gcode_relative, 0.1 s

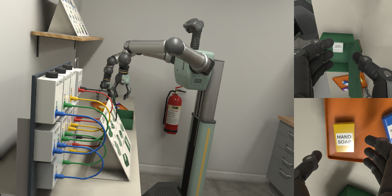R 630 -324 945, 9 3 -100, -94 -33 -10, 77, tips 0 -48 145, 23 46 146, 0 46 147, -23 46 147. L 576 190 1097, -4 -18 -98, 97 -22 0, 34, tips 0 26 145, 23 -25 146, 0 -25 146, -23 -25 147. Base. Camera 849 1787 1451, -26 -94 -21, -96 24 13

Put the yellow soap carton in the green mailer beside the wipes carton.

T1 G91 G1 X-0.3 Y1.3 Z-11.3 A0.1 B0.1 C-0.4 S68.6
T1 M100 (thumb) 0.0 3.0 0.0
T1 M100 (index) 0.0 -3.0 0.0
T1 M100 (middle) 0.0 -3.0 0.0
T1 M100 (ring) 0.0 -3.0 0.0
T2 G91 G1 X0.0 Y0.0 Z0.0 A0.0 B0.0 C0.0 S33.9
